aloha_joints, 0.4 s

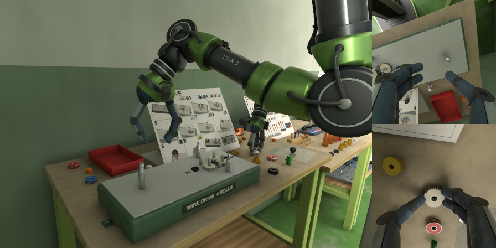R joints 10 -6 93 37 -101 70, 397 -209 20, 0 0 -100, 21 -98 0, 28, tips 0 -24 145, 12 21 146, -12 22 146. L joints 11 -22 135 -32 -89 -130, 329 327 193, 0 0 -100, 39 92 0, 39, tips 0 29 145, 12 -28 147, -12 -28 147. Torso joints 787. Base. Camera -136 620 360, 75 -62 -24, -63 -77 3
[0.186, -0.383, 2.357, -0.566, -1.546, -2.263, 0.31, 0.000, 0.029, 0.145, 0.012, -0.028, 0.147, -0.012, -0.028, 0.147, 0.171, -0.109, 1.619, 0.651, -1.768, 1.230, 0.22, 0.000, -0.024, 0.145, 0.012, 0.021, 0.146, -0.012, 0.022, 0.146, 0.787, 0.000, 0.000, 0.000]

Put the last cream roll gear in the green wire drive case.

[0.186, -0.383, 2.356, -0.566, -1.546, -2.263, 0.31, 0.000, 0.029, 0.146, 0.012, -0.028, 0.147, -0.012, -0.028, 0.147, -0.019, -0.147, 1.847, 0.700, -1.818, 1.475, 0.11, 0.000, -0.014, 0.142, 0.012, 0.013, 0.144, -0.012, 0.014, 0.144, 0.787, 0.000, 0.000, 0.000]
